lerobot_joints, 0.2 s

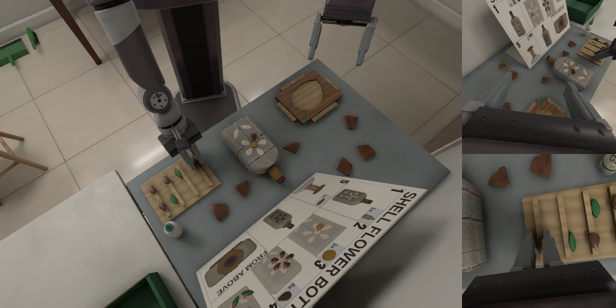R joints -13 30 87 33 80 7 87, 513 -59 30, 43 21 -88, 45 -89 0, 17. L joints 46 1 58 103 95 49 11, 413 311 245, 72 -33 -60, -52 -84 -16, 94. Torso joints 751. Base. Camera 780 1 675, -39 6 -92, 20 98 -2
{"right_j1.pos": -12.9, "right_j2.pos": 30.4, "right_j3.pos": 87.3, "right_j4.pos": 33.3, "right_j5.pos": 80.1, "right_j6.pos": 6.7, "right_j7.pos": 87.4, "right_grip.pos": 18, "left_j1.pos": 45.9, "left_j2.pos": 0.6, "left_j3.pos": 57.8, "left_j4.pos": 103.2, "left_j5.pos": 94.5, "left_j6.pos": 49.1, "left_j7.pos": 11.3, "left_grip.pos": 100, "t1.pos": 751.4, "forward.pos": 0.0, "left.pos": 0.0, "turn_left.pos": 0.0}

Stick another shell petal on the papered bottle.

{"right_j1.pos": -12.9, "right_j2.pos": 30.2, "right_j3.pos": 87.4, "right_j4.pos": 33.5, "right_j5.pos": 80.1, "right_j6.pos": 6.7, "right_j7.pos": 87.4, "right_grip.pos": 15, "left_j1.pos": 46.0, "left_j2.pos": 0.6, "left_j3.pos": 57.8, "left_j4.pos": 103.2, "left_j5.pos": 94.5, "left_j6.pos": 49.1, "left_j7.pos": 11.3, "left_grip.pos": 100, "t1.pos": 751.4, "forward.pos": 0.1, "left.pos": -0.1, "turn_left.pos": 0.0}
